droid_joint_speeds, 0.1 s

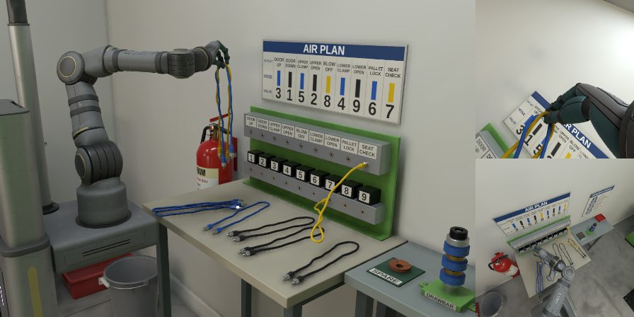R joints -95 35 -146 121 -67 -80 88, 440 -35 1318, 77 32 -55, 50 21 84, 0, tips 13 32 106, 19 44 106, 3 44 106. Torso joints 553. Base. Camera -355 -1158 1426, 58 77 -28, 80 -60 0

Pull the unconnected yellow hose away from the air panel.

[0.00, 0.00, 0.00, 0.00, 0.00, 0.00, 0.00, 1.00, 0.000, 0.000, 0.000, 0.000, 0.000, 0.000, 0.000, 0.000, 0.000, 0.000, 0.000, 0.000, 0.00]
